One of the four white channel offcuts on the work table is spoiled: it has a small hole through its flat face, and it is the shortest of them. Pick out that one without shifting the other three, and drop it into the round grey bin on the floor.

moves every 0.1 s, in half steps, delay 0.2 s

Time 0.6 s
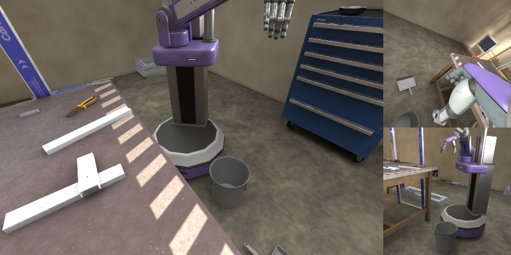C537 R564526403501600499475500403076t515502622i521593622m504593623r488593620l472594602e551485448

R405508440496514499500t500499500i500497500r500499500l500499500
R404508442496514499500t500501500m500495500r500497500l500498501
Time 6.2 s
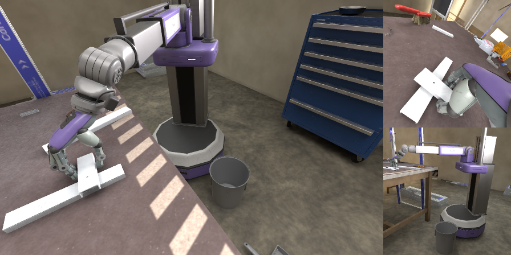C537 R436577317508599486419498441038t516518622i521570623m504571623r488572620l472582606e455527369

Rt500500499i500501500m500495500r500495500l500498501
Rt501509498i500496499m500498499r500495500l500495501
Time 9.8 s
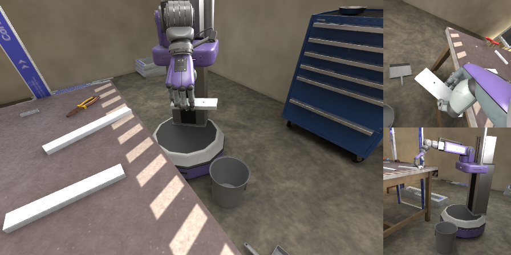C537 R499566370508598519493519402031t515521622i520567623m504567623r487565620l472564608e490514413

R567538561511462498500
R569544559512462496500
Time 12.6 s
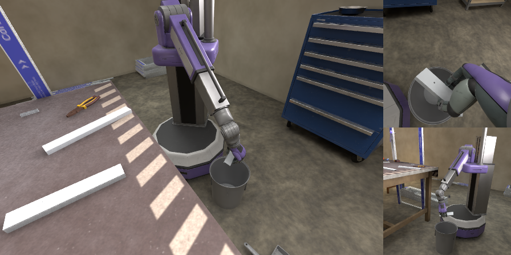C537 R546678421469586540585544472031t515521622i520567623m504567623r487565620l472564608e527608423

hold
R498498499
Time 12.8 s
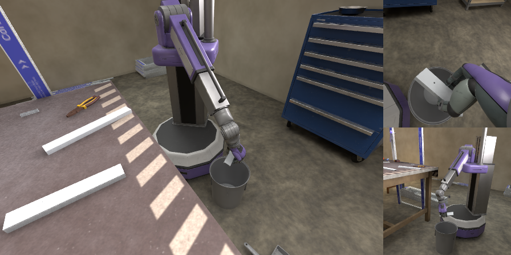C537 R546678421469586540585544472031t515521622i521567623m504567623r487565620l472564608e527608423

hold
R498498499
R498498499
hold
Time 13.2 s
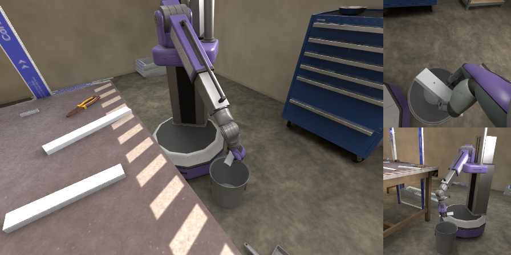C537 R546678421469586540585544471031t514521622i521567623m504567623r487565620l472564608e527608423

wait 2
Rt499512497i500494499m500497499r500497499
R500496500t499500500i500499500m500499500r500499500
Rt500499500i500501500m500501500r500501500l500501500
Ri500501500m500501500
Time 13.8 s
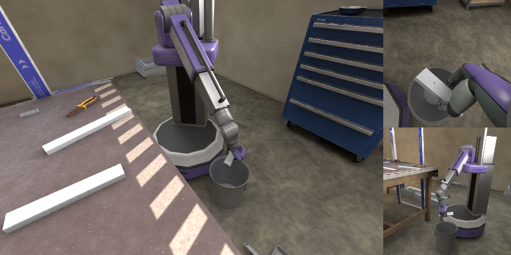C537 R546678421469586540585544471031t514521622i521567623m504567623r487565620l472564608e527608423

Rt500501500i500501500m500502500r500501500l500502500
Rt500500499i500501500r500502500l500502500
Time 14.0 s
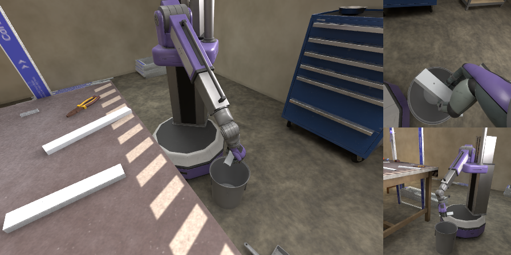C537 R546677421469586540585544471034t514519622i521568623m503567623r487566620l472564608e527607423

Rt500496500i500505500m500505500r500505500l500506500
R499496502t500493500i500509500m500510500r501509499l500511500
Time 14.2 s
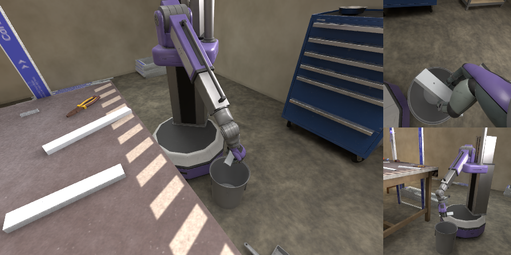C537 R546677421469586540585544471035t514519622i521569623m503568623r487567620l472565608e527607423

R499488502t501492500i500511500m500512500r501513499l500514499
R500474500t501492500i500512500m501512500r500514499l500516497
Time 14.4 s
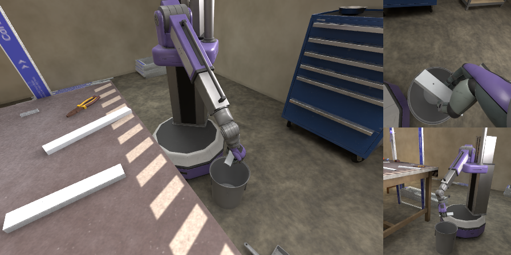C537 R546677421469586540585544471037t514518622i521571623m503570623r487569620l472567608e527607423

R498454499t500491500i500511500m501511500r500514500l501511498
R498436499t500493500i500509500m500509500r500510500l500508498
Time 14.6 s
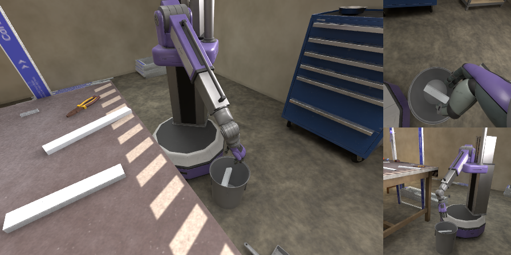C537 R546676421469586540585544471053t515512622i521579623m503580623r488579619l472578607e527605423

R499426502t500497500l500506498
R499426502
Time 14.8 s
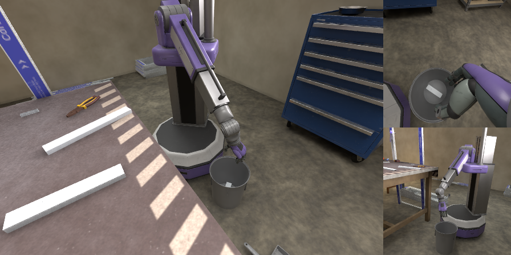C537 R546672421469586540585544471062t515508622i521585623m504585623r487585619l472585606e527603423

R499440502
R500454500
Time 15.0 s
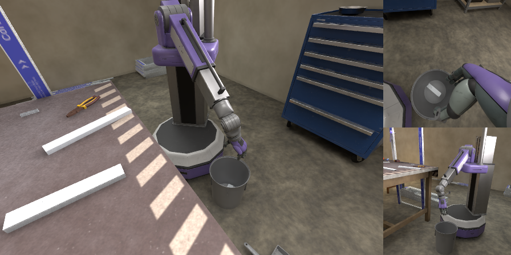C537 R546663421469586540585544471070t515505622i521590623m504590623r488590619l472589604e526593424

R500474500
hold
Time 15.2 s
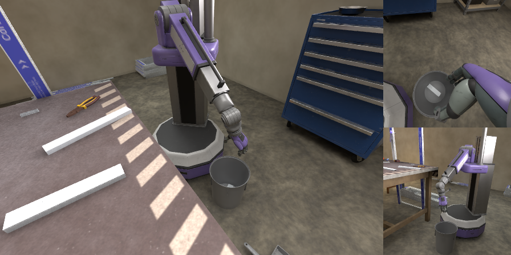C537 R546657421469586540585544471070t515505622i521590623m504590623r488591619l472590604e526588425

hold
hold
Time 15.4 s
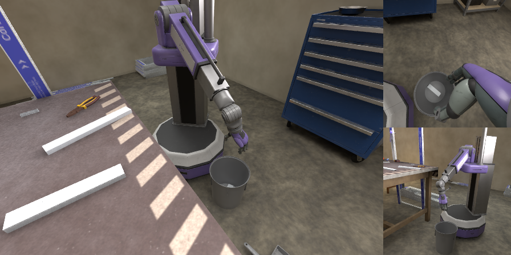C537 R546655421469586540585544471070t515505622i521590623m504590623r488591619l472591604e526587425

hold
hold
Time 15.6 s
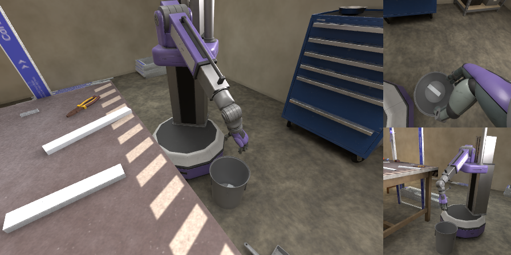C537 R546655421469586540585544471070t515505622i521590623m504590623r488591619l472591604e526587424

hold
hold
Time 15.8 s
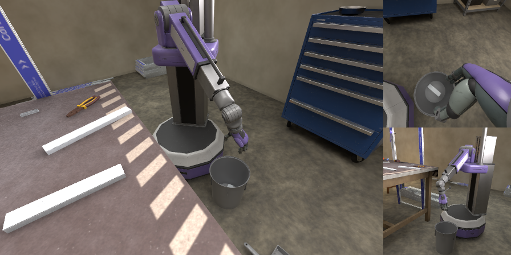C537 R546655421469586540585544471070t515505622i521590623m504590623r488591619l472591604e526587424

hold
hold
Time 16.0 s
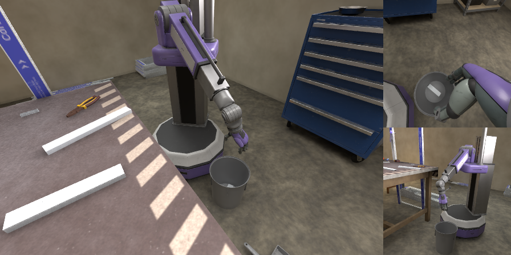C537 R546655421469586540585544471070t515505622i521590623m504590623r488591619l472591604e526587424

hold
hold
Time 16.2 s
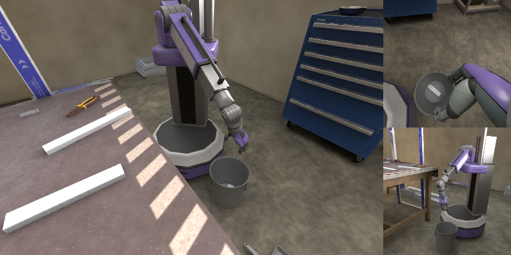C537 R546655421469586540585544471070t515505622i521590623m504590623r488591619l472591604e526587424

done
